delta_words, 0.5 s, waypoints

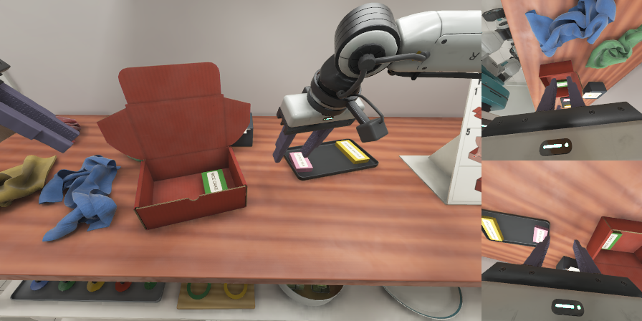R 118 282 362, -10 92 37, -97 0 -26, 61. L -323 203 304, 52 84 15, -27 0 96, 26. Base. Camera 394, 0 64 77, 100 0 0

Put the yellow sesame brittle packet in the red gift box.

R right 104 down 12 away 39 cw 1 L right 0 tipaway 0 B500500500
